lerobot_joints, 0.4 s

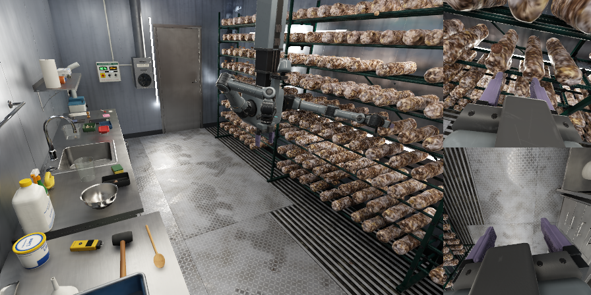R joints -19 135 25 108 -73 39 132, 435 -385 1269, 0 0 -100, 0 -100 0, 94. L joints 80 35 -71 55 3 -106 82, 692 540 1294, 4 96 -28, 100 -5 -4, 58. Torso joints 513. Base. Camera 1382 -1334 1823, -75 51 -41, 56 83 2
{"right_j1.pos": -19.4, "right_j2.pos": 135.3, "right_j3.pos": 25.4, "right_j4.pos": 108.3, "right_j5.pos": -73.1, "right_j6.pos": 39.2, "right_j7.pos": 132.5, "right_grip.pos": 100, "left_j1.pos": 80.5, "left_j2.pos": 35.2, "left_j3.pos": -70.9, "left_j4.pos": 54.6, "left_j5.pos": 3.3, "left_j6.pos": -106.1, "left_j7.pos": 82.1, "left_grip.pos": 62, "t1.pos": 512.6, "forward.pos": 0.0, "left.pos": 0.0, "turn_left.pos": 0.0}

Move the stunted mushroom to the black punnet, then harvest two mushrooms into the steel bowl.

{"right_j1.pos": -19.4, "right_j2.pos": 135.3, "right_j3.pos": 25.4, "right_j4.pos": 108.3, "right_j5.pos": -73.1, "right_j6.pos": 39.2, "right_j7.pos": 132.4, "right_grip.pos": 100, "left_j1.pos": 80.8, "left_j2.pos": 37.1, "left_j3.pos": -66.9, "left_j4.pos": 46.5, "left_j5.pos": 4.8, "left_j6.pos": -105.9, "left_j7.pos": 81.7, "left_grip.pos": 63, "t1.pos": 512.6, "forward.pos": 0.0, "left.pos": -0.1, "turn_left.pos": 0.0}
